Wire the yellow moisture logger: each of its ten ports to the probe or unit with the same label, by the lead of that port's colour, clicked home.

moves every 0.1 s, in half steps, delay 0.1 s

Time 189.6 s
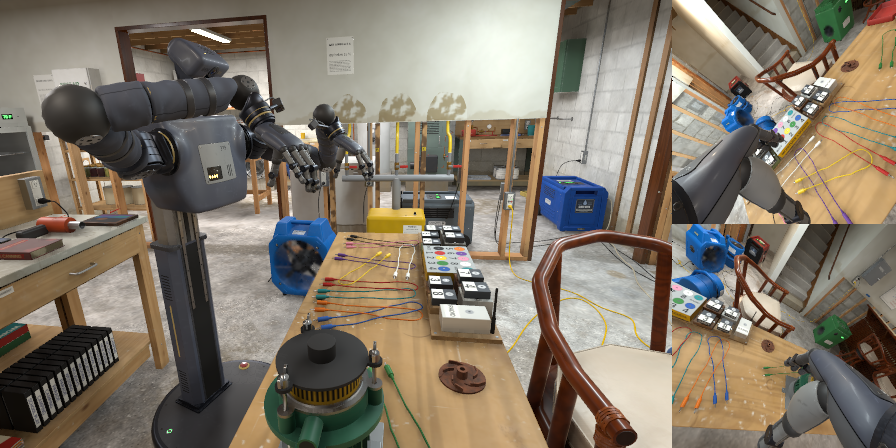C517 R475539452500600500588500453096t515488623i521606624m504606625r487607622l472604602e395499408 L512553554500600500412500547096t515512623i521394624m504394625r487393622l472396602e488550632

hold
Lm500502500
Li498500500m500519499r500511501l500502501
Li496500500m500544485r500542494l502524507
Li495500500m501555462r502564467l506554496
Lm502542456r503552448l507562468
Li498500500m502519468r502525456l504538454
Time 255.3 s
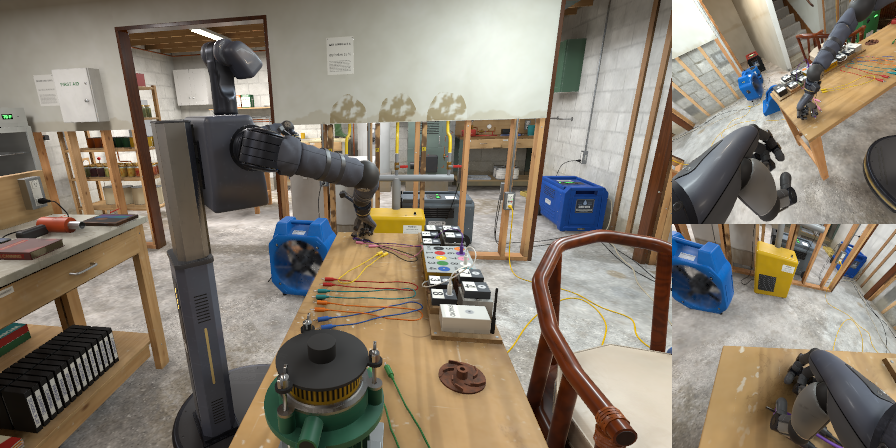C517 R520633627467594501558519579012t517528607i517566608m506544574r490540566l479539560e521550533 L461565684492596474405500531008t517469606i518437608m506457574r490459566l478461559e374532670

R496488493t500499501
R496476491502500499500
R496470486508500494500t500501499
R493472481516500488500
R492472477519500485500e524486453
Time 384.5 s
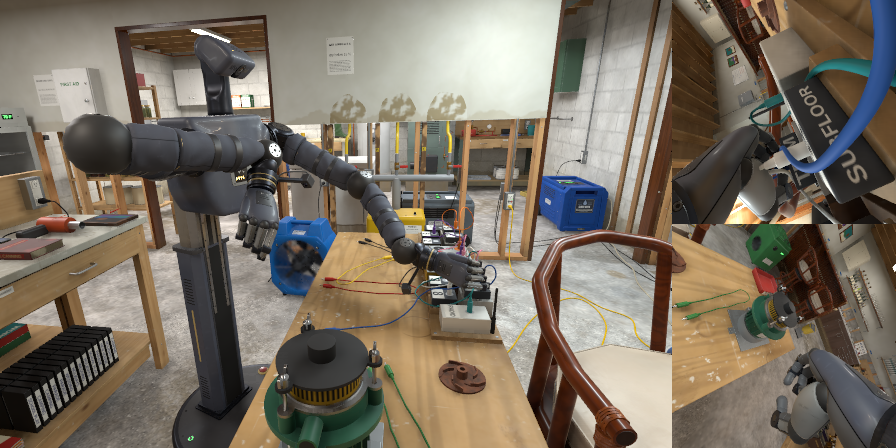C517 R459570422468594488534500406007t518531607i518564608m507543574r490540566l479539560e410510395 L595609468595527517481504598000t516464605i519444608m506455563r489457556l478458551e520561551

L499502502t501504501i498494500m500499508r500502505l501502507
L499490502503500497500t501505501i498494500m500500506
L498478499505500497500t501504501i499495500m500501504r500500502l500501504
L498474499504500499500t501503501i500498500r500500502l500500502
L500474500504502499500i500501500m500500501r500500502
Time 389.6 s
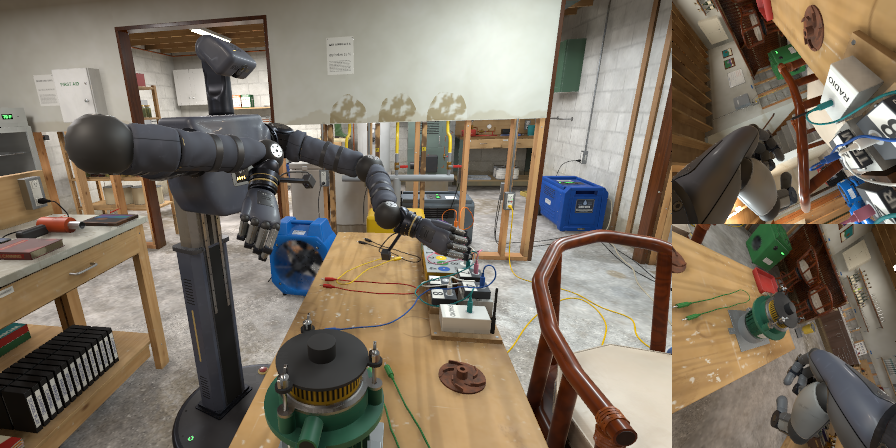C517 R459570422468594489534500406007t518531607i518564608m507543574r490540566l479539560e410510395 L576586467589543516482501598008t518469606i518436608m506456574r490460566l479461559e528547561

L395478497491498552500e507480506
L393490496491498554500e503488503
L392496494491498554500
L392510494491498554500
L393526490491498554500
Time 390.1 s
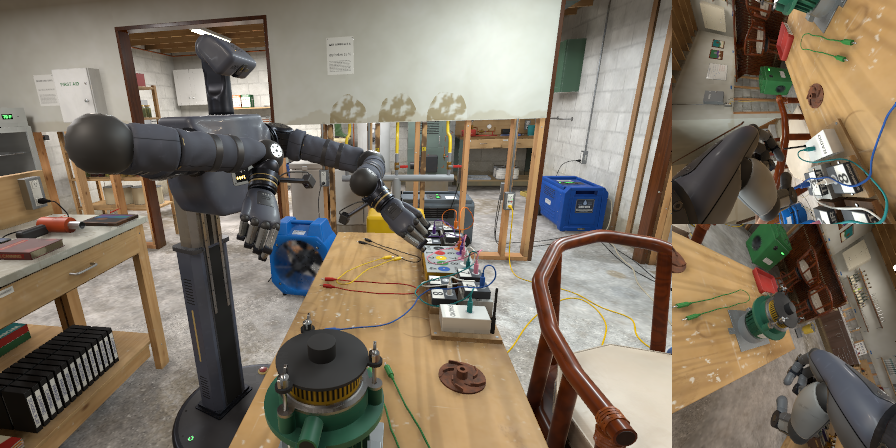C517 R459570422468594489534500406007t518531607i518564608m507543574r490540566l479539560e410510395 L548584465562578512481501598008t518469606i518436608m506456574r490460566l479461559e529545563

L393544488491498554500e489534495
L396562487489498553500e484546497
L396576485489498553500
L397582483489500553500
L399582481489500551500
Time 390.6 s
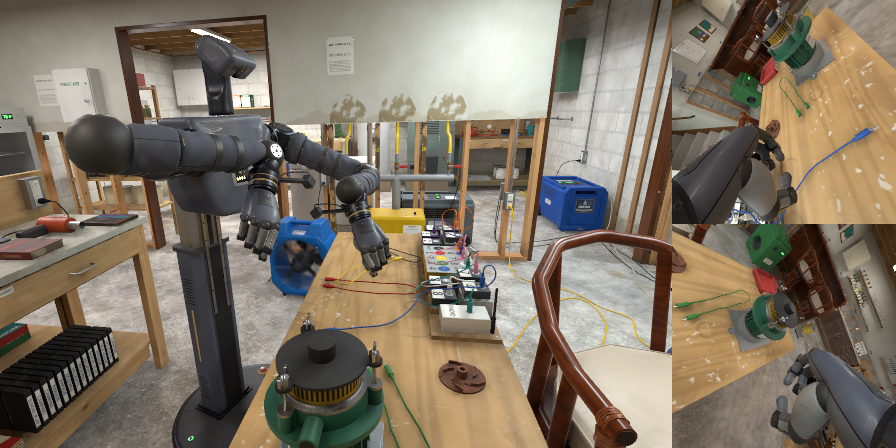C517 R459570422468594489534500406007t518531607i518564608m507543574r490540566l479539560e410510395 L517601461516599503479500598008t518469606i518436608m506456574r490460566l479461559e525557562

L402582480490498549500
L414578481492498543500
L434566485492500535500
L457548490493500523500
L481528494
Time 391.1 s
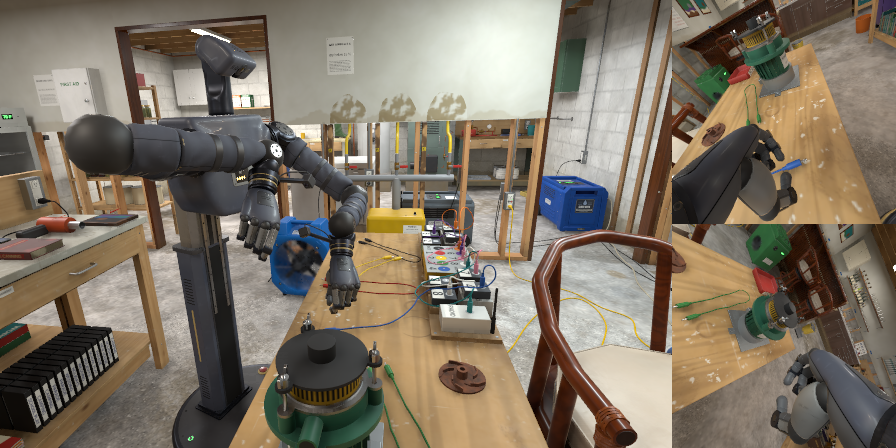C517 R459570422468594489534500406007t518531607i518564608m507543574r490540566l479539560e410510395 L492622455474596494479500598008t518469606i518436608m506456574r490460566l479461559e513576562

L494512498499500502500
hold
hold
L500500500500500500500
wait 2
L503504497500502500500t500502500i500498500
L507512492500506500500
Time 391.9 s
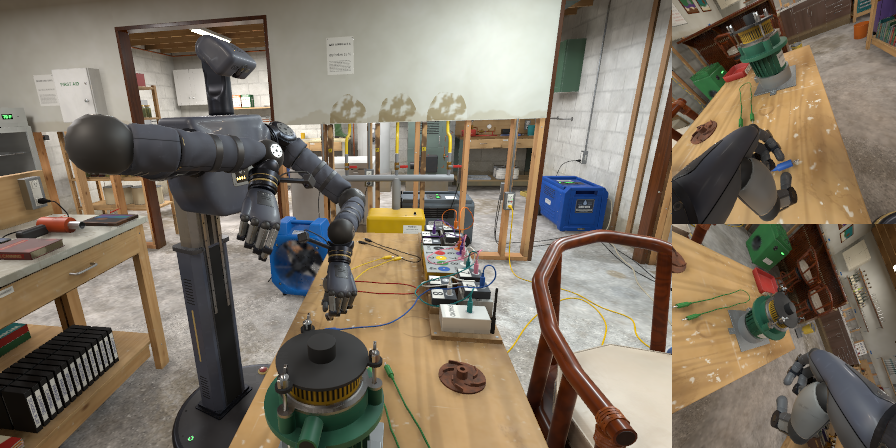C517 R459570422468594489534500406007t518531607i518564608m507543574r490540566l479539560e410510395 L491624455473596494479500598008t518469606i518436608m506456574r490460566l479461559e512577561

L511518484500512500500e506488481
L516520480500514500500e505484474
L516522482500512500500
L508524488500508500500
L503524497
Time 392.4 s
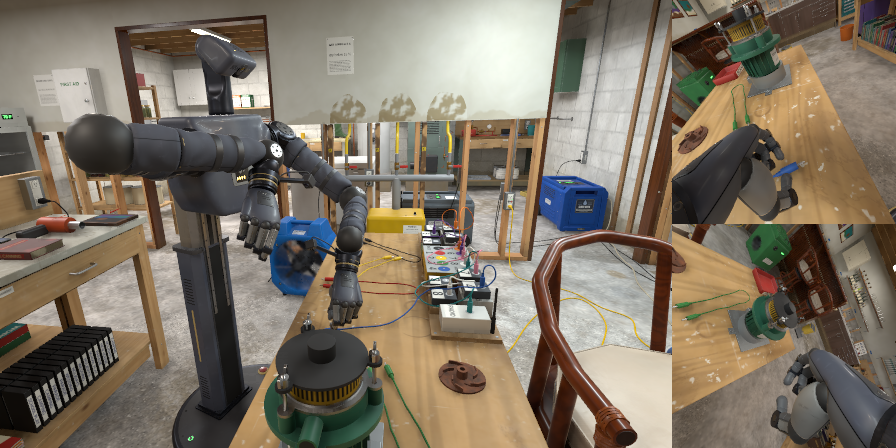C517 R459570422468594489534500406007t518531607i518564608m507543574r490540566l479539560e410510395 L494629451473596497489500599011t518471606i518434608m506456574r490460566l479461559e512574555

L500522500
L500518500
L500512500
hold
hold
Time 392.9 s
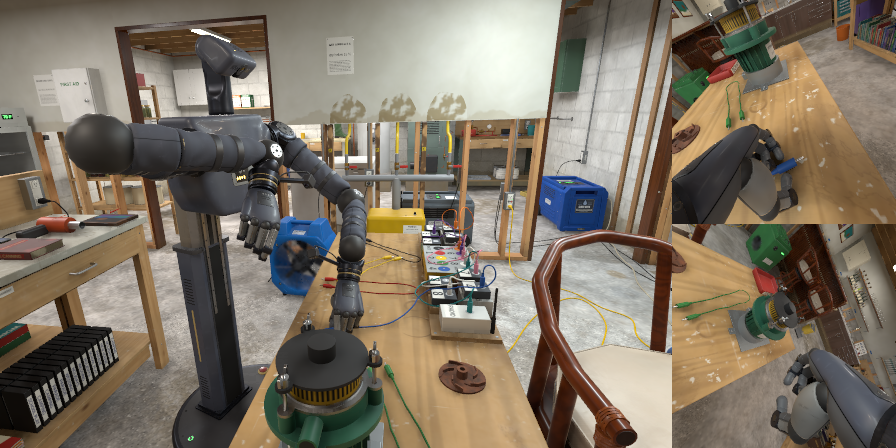C517 R459570422468594488534500406007t518531607i518564608m507543574r490540566l479539560e410510395 L494634450473596497490500599011t518471606i518435608m506456574r490460566l479461559e511576555

Lt500496500i500504500
Lt500495500i500505500
hold
Li501505500
Li501505500
Lt500499500i501505500
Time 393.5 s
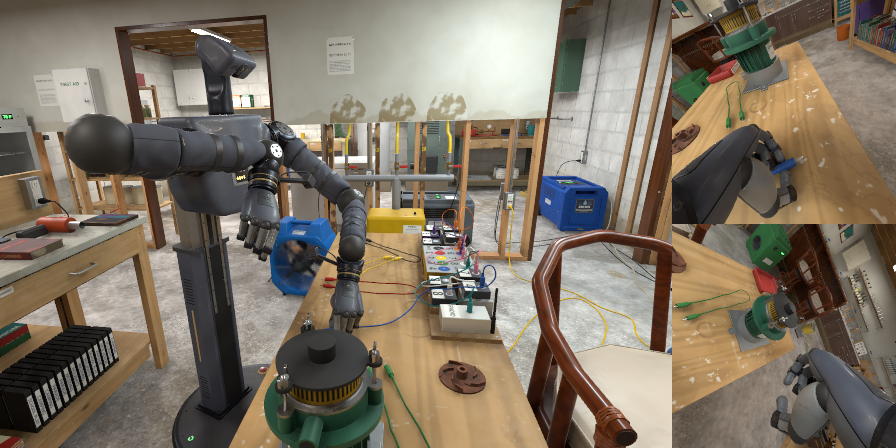C517 R459570422468594488534500406007t518531607i518564608m507543574r490540566l479539560e410510395 L494634450473596497490500599004t518467606i518439608m506456574r490460566l479461559e511576555

Lt500502500i499500500
Lt500496497i500504497m500500499r500500498l500500499
Lt501490494i502509494m500500497r500500497l501500497
Lt502486493i503513493
Lm500500497r500500497l501499497
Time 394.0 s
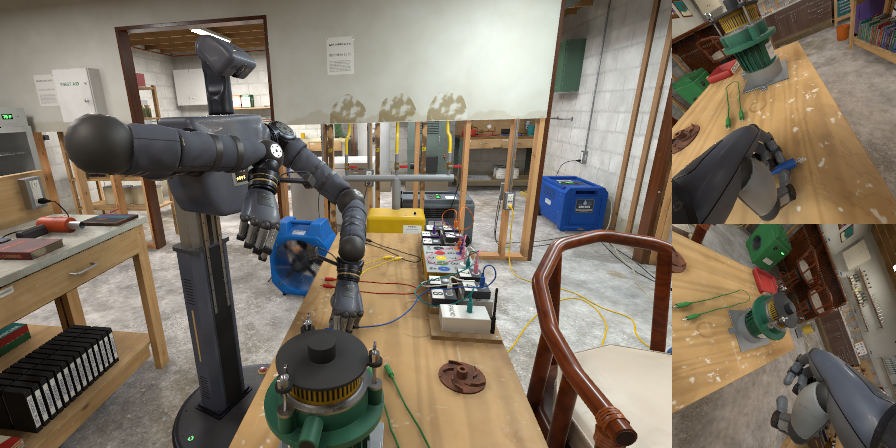C517 R459570422468594489534500406007t518531607i518564608m507543574r490540566l479539560e410510395 L494634450473596497490500599001t518465605i519443606m507456573r490460565l479461558e511576555

Lt501491496i502509496m500500497r500500497l501499497
Lt500495499i501505499m500500497
Li501505498m500500497r500500497l500500498
Lt500494497i500506497m500500497l500500498
Lt501491495i501509495m500500497r500499497l500500498
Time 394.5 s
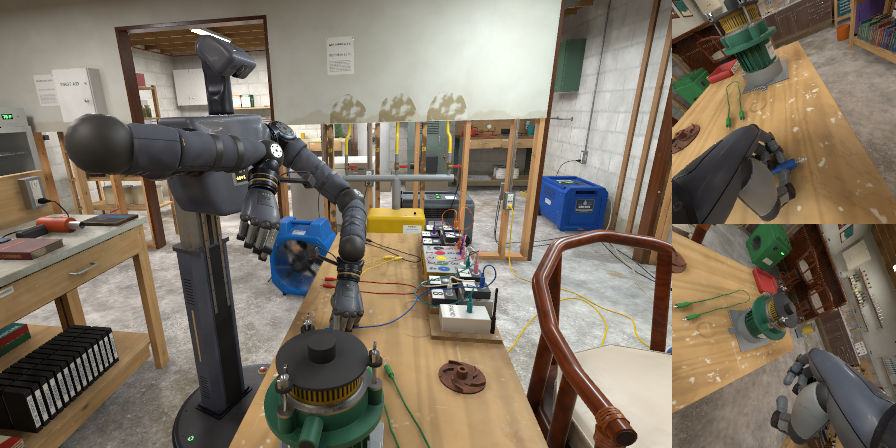C517 R459570422468594488534500406007t518531607i518564608m507543574r490540566l479539560e410510395 L494634450473596497490500599000t518465606i519443607m507456568r490460560l479460554e511576555

L500496500t501490495i502510495m500500497l500499498
L501488502t501491496i502509495m500500497r500499498
L503466511499500496500t501495498i501505497r500499498l500499499
L507444525501500490500m500499498l500499499
L514428552502498480500t501494497i501506497r499499499
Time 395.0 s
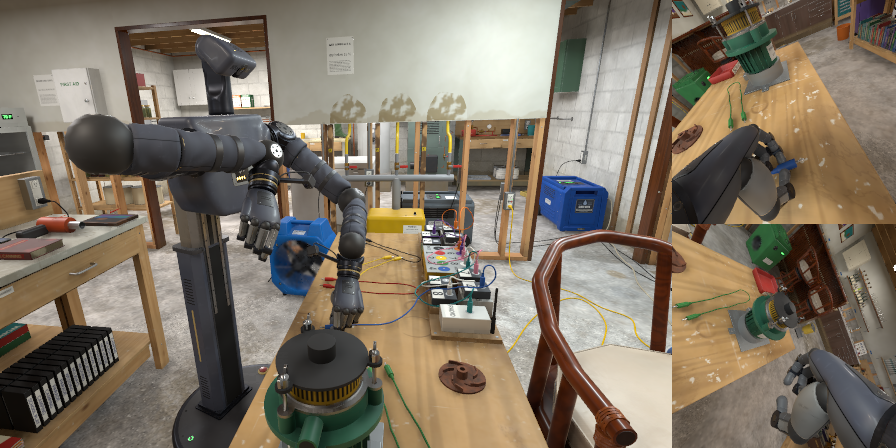C517 R459570422468594489534500406007t518531607i518564608m507543574r490540566l479539560e410510395 L495631452474597497489500599000t518465606i519444607m507456564r490459557l478459552e512575556

L521418577503498470500t501492496i502508496r499498499
L534414593505498462500t501491495i502509495
L540414601506498458500t501489495i501511494e537446573
L546414601506496456500t501488494i501512493e533442574
L553418599506496456500t502486492i503513492e525442572
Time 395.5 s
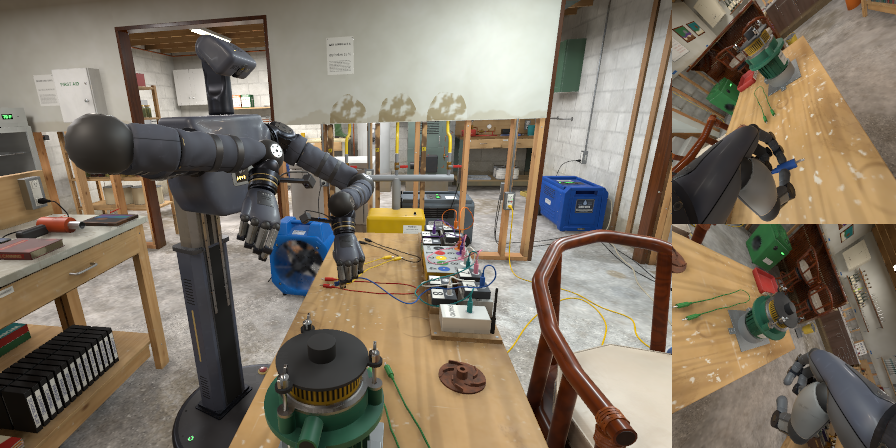C517 R459570422468594489534500406007t518531607i518564608m507543574r490540566l479539560e410510395 L503608473504600500487501599001t518465605i519444607m507455562r490457556l478458551e522564574

L561424592506498456500e519442570
L569434586508498457500t502485492i502514492
L577454579508496457500
L586474571506496456500
L592492562506498456500
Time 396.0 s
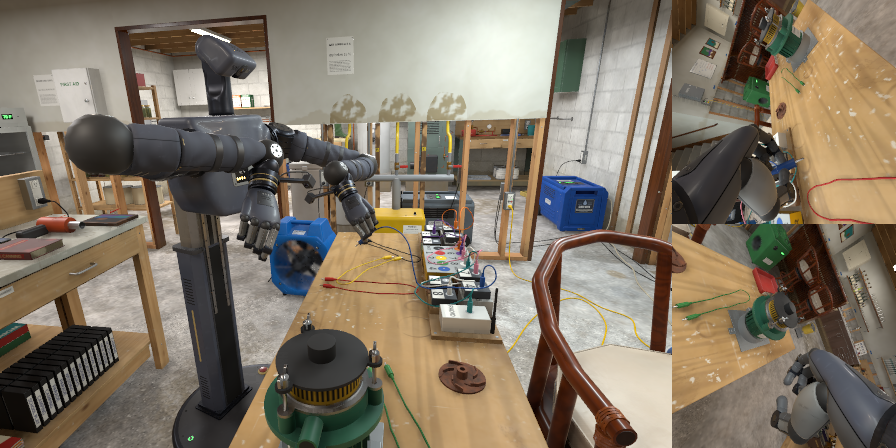C517 R459570422468594489534500406007t518531607i518564608m507543574r490540566l479539560e410510395 L525589500548587506484502599000t518465605i519444607m507455562r490457556l478458551e525549599

L596502551508498457500t502489495i502510494
L601506540508498457500t501493497i501506497
L606506529506498456500i500507496e488496526
L608510517506498456500e495500511
L608514506506498456500t502490495i501509495e497512495
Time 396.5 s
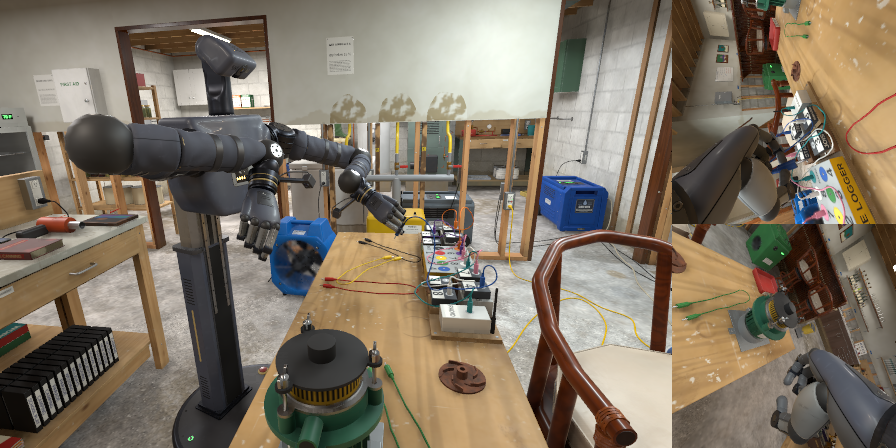C517 R459570422468594489534500406007t518531607i518564608m507543574r490540566l479539560e410510395 L554588512579560513482502598001t518465606i519444608m507455562r490457556l478458551e521547608

L606530499506498458500t502489494i502510494e499526481
L600548493505498462500t502487494i502511494e498540470
L577558491504498470500t502486493i503513493e497542466
L552556492502500478500t502485492i503514492e497536468
L527540493501500488500i503514491
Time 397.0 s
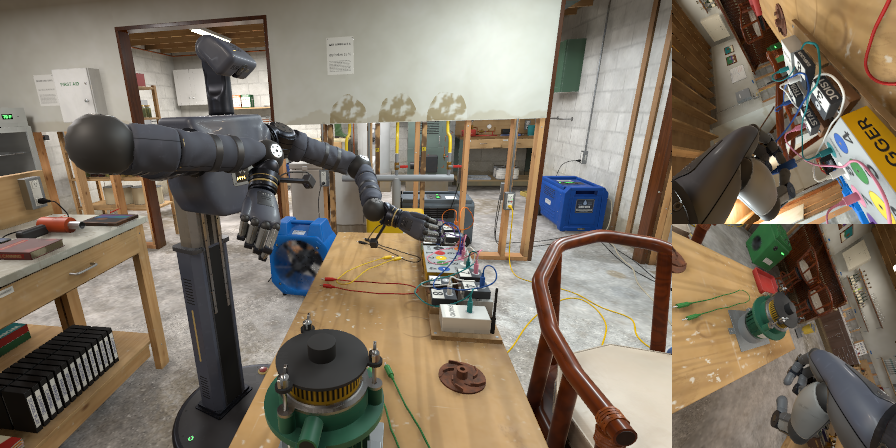C517 R459570422468594488534500406007t518531607i518564608m507543574r490540566l479539560e410510395 L580598512594529518481502598000t518465606i519444608m507455562r490457556l478458551e521556601

L507522496499500496500t502487493i503512492
Lt502488494i503511493
Lt501493497i501507496
L500500500i501506497
hold
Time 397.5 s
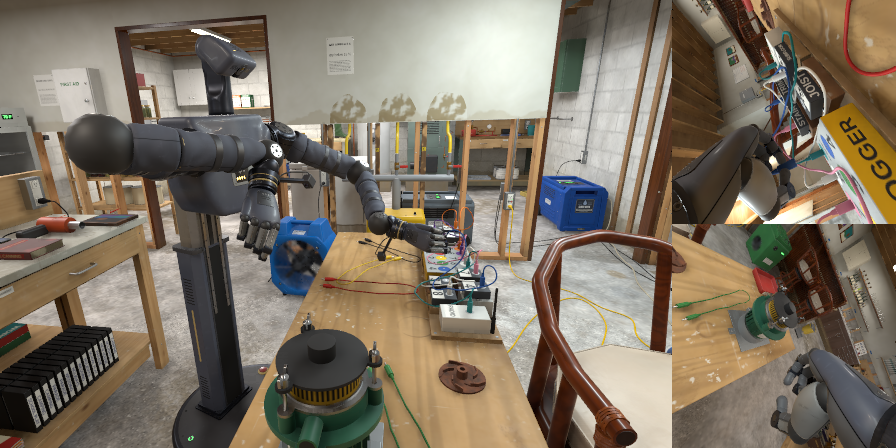C517 R459570422468594488534500406007t518531607i518564608m507543574r490540566l479539560e410510395 L583602511595525518481503598000t518465606i519444608m507455562r490457556l478458551e521558600

L500500500
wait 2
L500506500
L500516500502500501500
L498530499
L498538499502502501500
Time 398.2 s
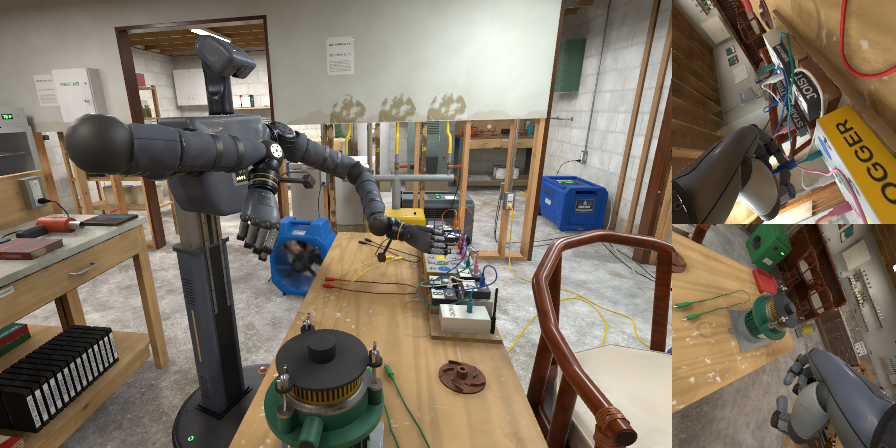C517 R459570422468594488534500406007t518531607i518564608m507543574r490540566l479539560e410510395 L583603511595525518481503598001t518465606i519444608m507455562r490457556l478458551e520559599

L498532499502502501500
L498520499
L500514500
L500510500
L500508500
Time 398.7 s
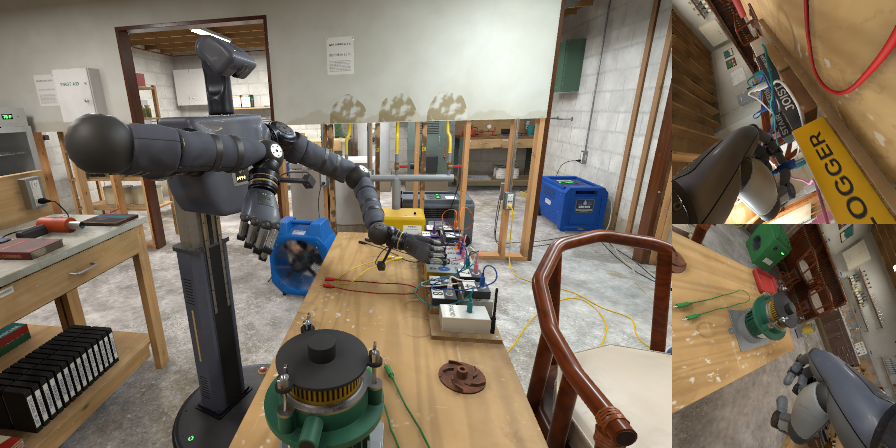C517 R459570422468594488534500406007t518531607i518564608m507543574r490540566l479539560e410510395 L583611511595525517482501598001t518465606i519444608m507455562r490457556l478458551e519562598

L500508500
L500508500
Lt502491496i502509495
Lt502490495i502510494
Lt502488494i502511493
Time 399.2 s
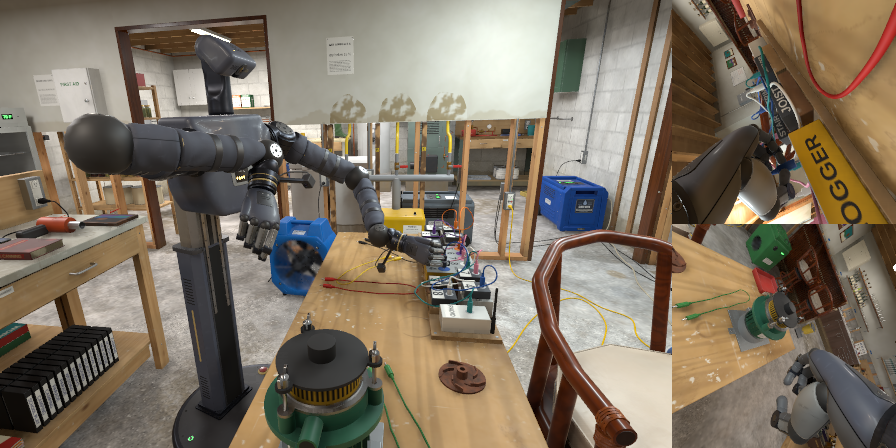C517 R459570422468594488534500406007t518531607i518564608m507543574r490540566l479539560e410510395 L583612511595525517482502598001t517465606i519444608m507455562r490457556l478458551e519563597

L499506502502500501500t503485492i503515491m500500501
L499508504t504477485i505521484r500500501
L501512504t505474482i506524481
L500520506
L496526507r500500499
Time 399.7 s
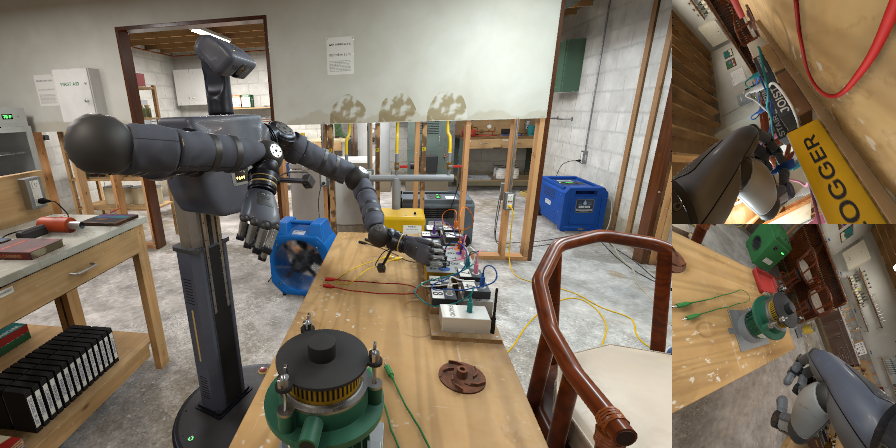C517 R459570422468594489534500406007t518531607i518564608m507543574r490540566l479539560e410510395 L583613511595525517482501598000t518464605i519444608m507455563r490457557l478458551e519564597

L496528505m500500499
L496534507
L496534507
L498534508e499504496
hold
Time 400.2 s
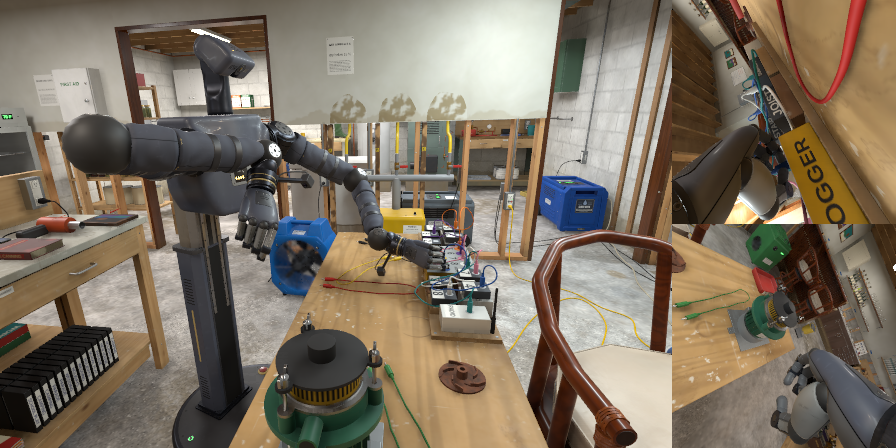C517 R459570422468594489534500406007t518531607i518564608m507543574r490540566l479539560e410510395 L582615511596524517482502598000t516463605i518443608m507455562r490457556l478458551e518565597

L498524508
L499514504
L499502502
L499502502
L499502502
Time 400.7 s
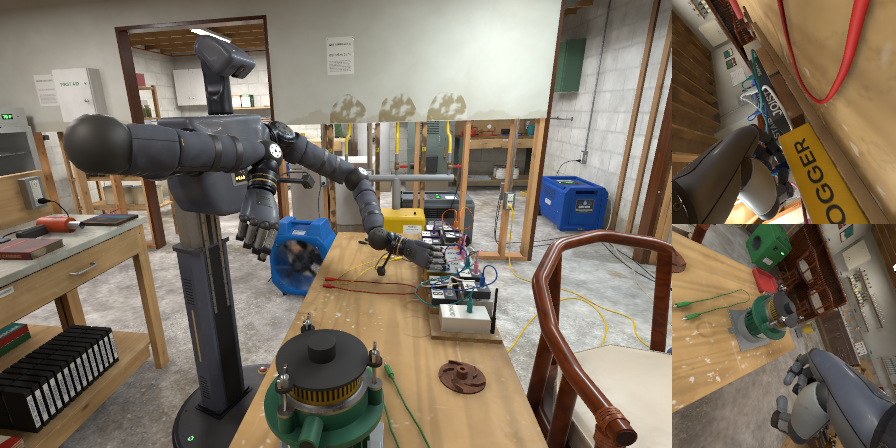C517 R459570422468594489534500406007t518531607i518564608m507543574r490540566l479539560e410510395 L583615511595525517482501598000t517463606i518443608m507455562r490457556l478458551e519564597

hold
L499504502
Lt503481487i505520486
L499502502t501493496i502508496
L500500500t500501500i500499500
L498494501t500502500i500498500
L492484500t500503500i499497499
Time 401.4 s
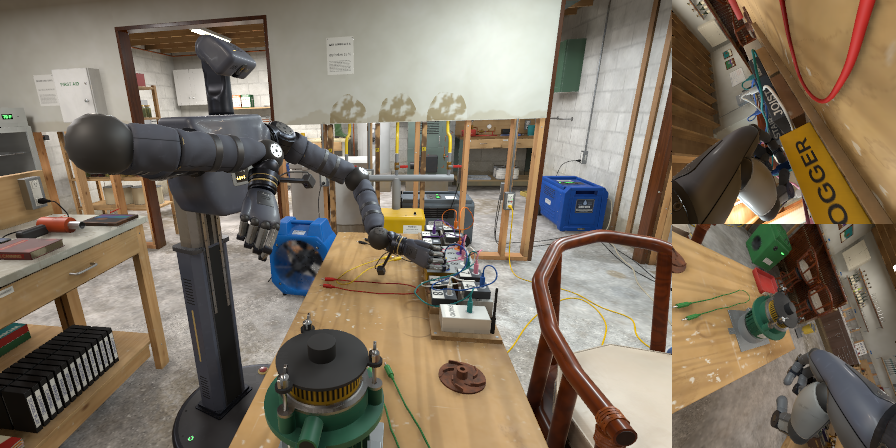C517 R459570422468594488534500406007t518531607i518564608m507543574r490540566l479539560e410510395 L582615511595525517482501598001t517465606i519442609m507455562r490457556l478458551e519564597

L480462496t500504500i499497499
L470440497499498504500i499496499m500501505r500502504l500501504
L463422500496494513500m500502507r500501504l500501503e513462520
L458410502495488524500i500498500m500501509r500502507l501502506e518452518
L456406508492482535500l500500503e516450515
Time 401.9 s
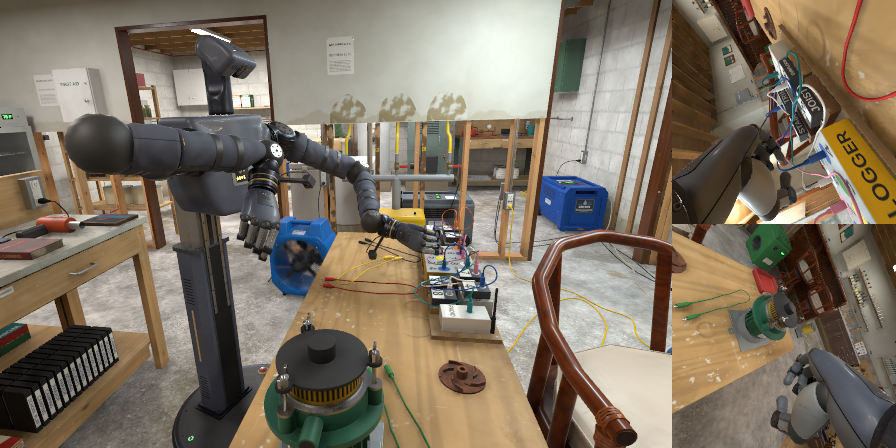C517 R459570422468594488534500406007t518531607i518564608m507543574r490540566l479539560e410510395 L575600511593532520479501598007t517469606i518437607m507457568r490458559l478459554e520558601

L457404513489478545500m500500505r500500503l500500503
L454404514486476550500r500500502l500500502
L454408514481476551500r500500502
L455422512479476550500
L457440513477476550500r500500502l501500501
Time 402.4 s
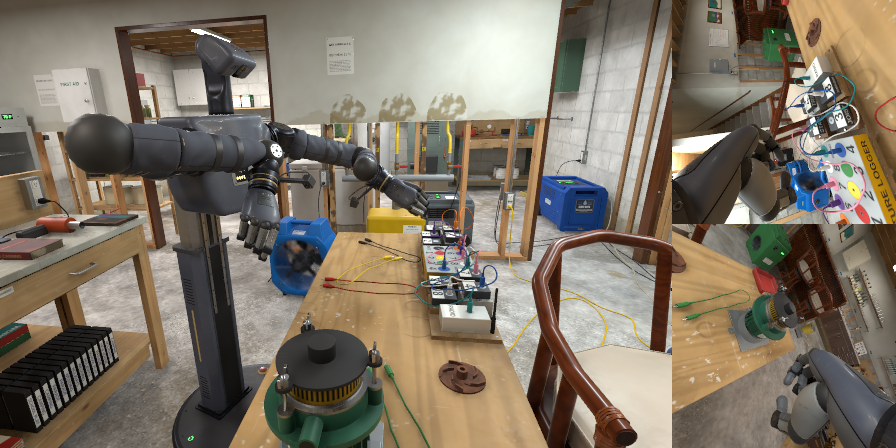C517 R459570422468594489534500406007t518531607i518564608m507543574r490540566l479539560e410510395 L561576515565570528459501591007t517469606i518437608m507457574r490459565l478460558e524545603

L462464510480478542500e505476506
L471484508484482533500
L482494505489488522500l500501501
L493498502493494510500
hold
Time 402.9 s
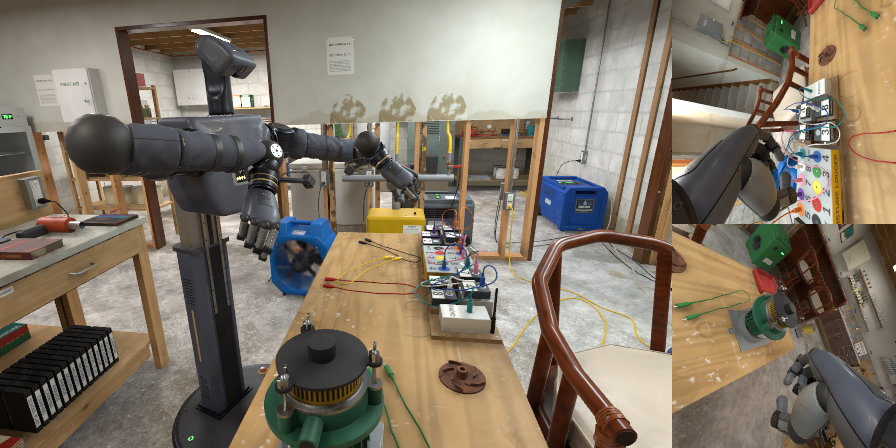C517 R459570422468594488534500406007t518531607i518564608m507543574r490540566l479539560e410510395 L552570517536590524445500584007t517469606i518437608m507457574r490459566l479461559e525540605

L500500500
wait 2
B500500498
B500500493
B500500484
B500500476
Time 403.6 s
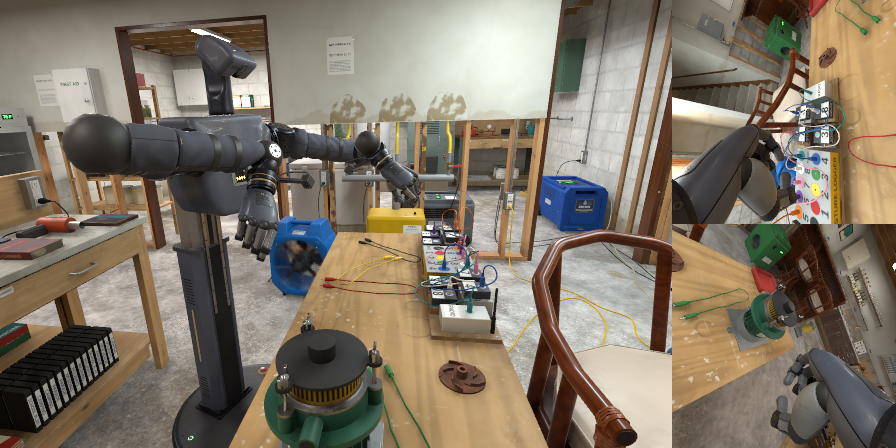C517 R458570421468594489533500405007t518531607i518564608m507543574r490540566l479539560e409510395 L552570515536591523446500584007t517469606i518437608m507457574r490459566l478461560e525540604

L499500498 B500500468
B500500461
R498500499 L499500498 B500500454
B500500448
R498500499 B500500442
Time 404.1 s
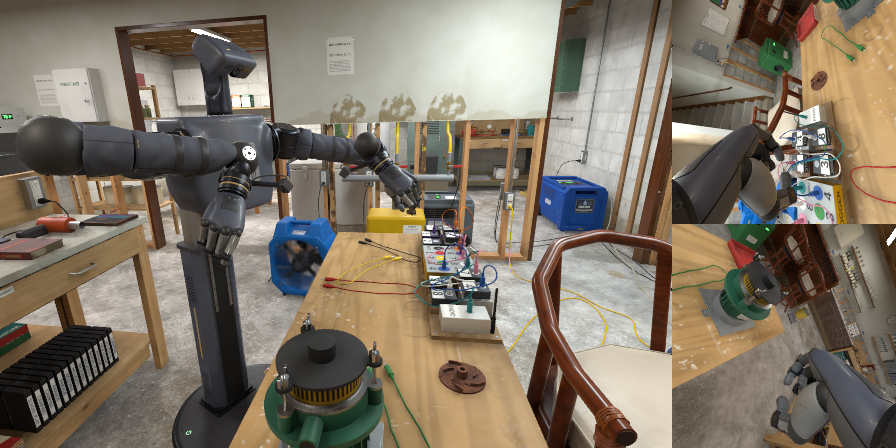C517 R441570415466594494519500402007t518531607i518564608m507543574r490540566l479539560e391510396 L547570494538591517459500591007t517469606i518437608m507457574r490459566l478461560e534541588

B500500437
R498500499 L498498499 B500500433
B500500428
L498500499 B500500425
R498500501 B500500422
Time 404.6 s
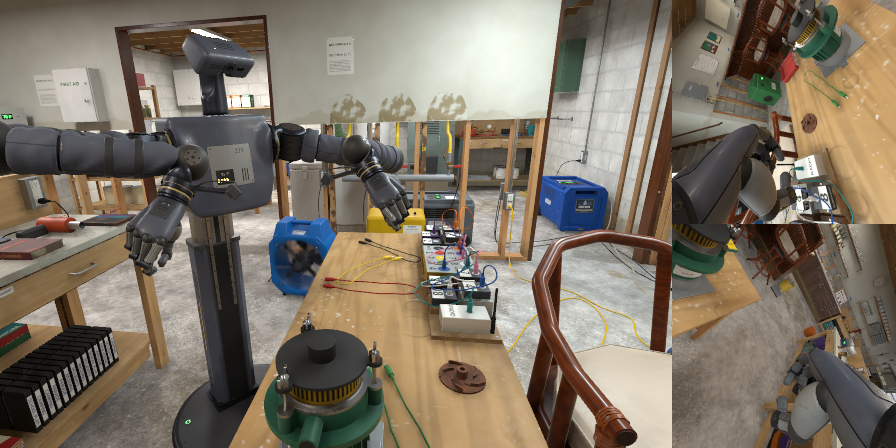C517 R409570410466594503493500400007t518531607i518564608m507543574r490540566l479539560e357510405 L532570459542591507484500599007t517469606i518437608m507457574r490459566l478461560e543541555

L498500499 B500500420
B500500419
B500500419
B500500420
B500500421
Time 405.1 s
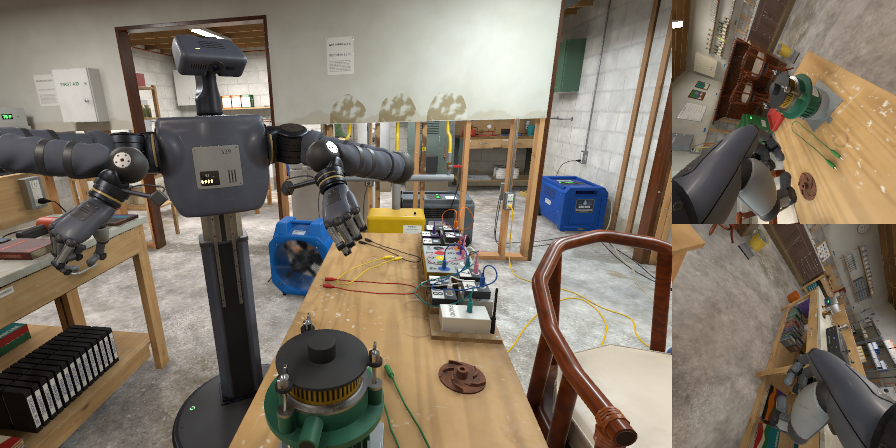C517 R368570417469594514460500409007t518531607i518564608m507543574r490540566l479539560e314510432 L500570421541591492518500598007t517469606i518437608m507457574r490459566l478461560e542541504

B500500423
B500500426
B500500430
B500500434
B500500439
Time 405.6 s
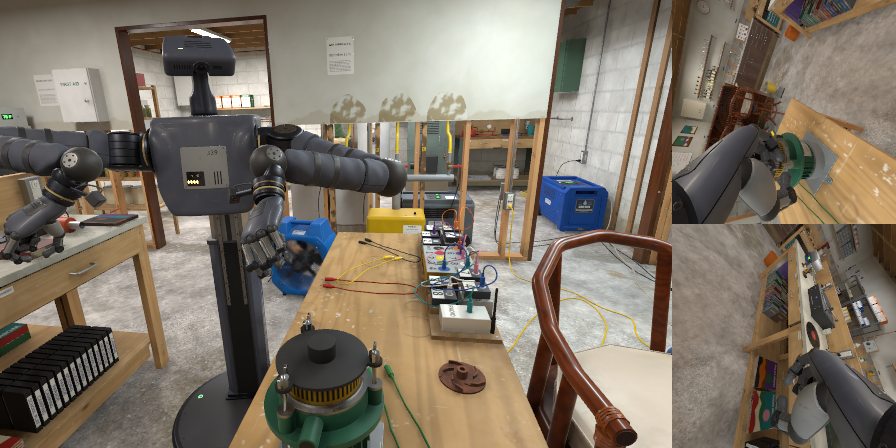C517 R339570431473594521438500422007t518531607i518564608m507543574r490540566l479539560e293510456 L468570402538591482542500591007t517469606i518437608m507457574r490459566l478461560e531541474

B500500445
L502500501 B500500451
R502498499 B500500458
B500500465
L504500501 B500500473
